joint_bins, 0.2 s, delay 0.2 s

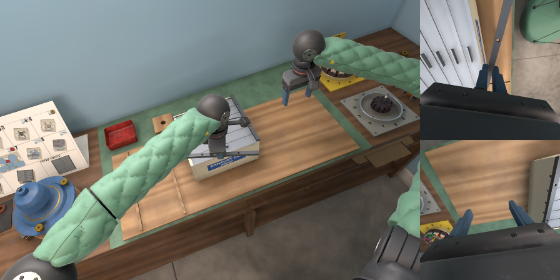R joints -14 91 37 120 -78 109 -118, 530 -566 212, 0 -1 -100, 49 87 -1, 80. L joints 110 7 -93 99 -71 86 -49, 614 -240 181, 0 0 -100, -64 77 0, 11. Torso joints 461. Base. Camera 289 65 879, 45 -38 -81, -75 -65 -11

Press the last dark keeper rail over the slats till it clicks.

128 128 128 128 128 128 128 186 121 127 131 108 120 137 45 0 128 128 128 128
